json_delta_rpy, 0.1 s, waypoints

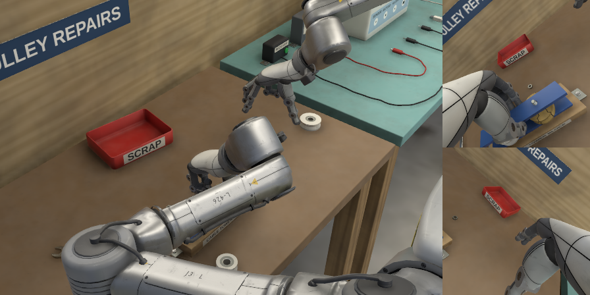R 597 -268 130, 0 0 -100, 99 17 0, 104, tips 9 -10 133, 26 112 135, 7 113 135, -11 43 71. L 559 -18 70, 0 0 -100, -100 0 0, 27, tips 15 -29 134, 25 -73 135, 7 -73 135, -11 -44 67. Base. Camera 6 628 861, 50 -61 -61, -77 -64 1

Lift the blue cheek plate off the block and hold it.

{"right": {"rotation": {"roll": 0.2, "pitch": 0.0, "yaw": 0.0}, "thumb": {"thumb_x": 0.1, "thumb_y": -0.1, "thumb_z": 0.3}, "index": {"index_x": -0.6, "index_y": -0.3, "index_z": 0.6}, "middle": {"middle_x": 0.1, "middle_y": 0.1, "middle_z": -0.1}, "ring": {"ring_x": 0.0, "ring_y": 0.0, "ring_z": -0.4}}, "left": {"position": {"x": 0.5, "y": -0.2, "z": 8.1}, "grip": 0.12, "thumb": {"thumb_x": 0.7, "thumb_y": -14.4, "thumb_z": -4.2}, "index": {"index_x": -0.7, "index_y": 6.2, "index_z": -1.6}, "middle": {"middle_x": -0.3, "middle_y": 6.2, "middle_z": -2.5}, "ring": {"ring_x": 0.0, "ring_y": 0.0, "ring_z": -3.0}}, "base": {"forward": 0.2, "left": 0.3, "turn_left": 0.0}}
